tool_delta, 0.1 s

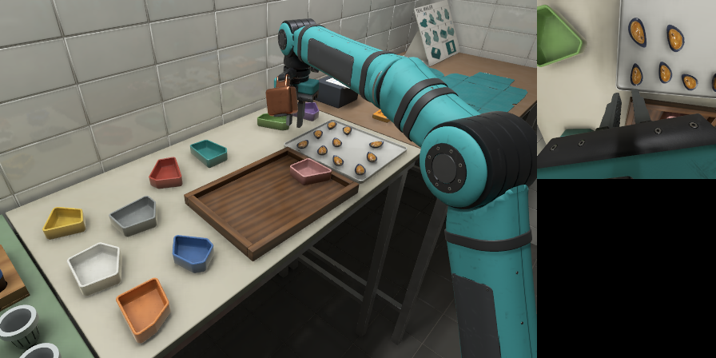R 74 455 944, 0 100 -1, 90 0 -44, 20. Camera 539, 0 57 82, 100 0 0

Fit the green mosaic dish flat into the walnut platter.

R565464501500501467500
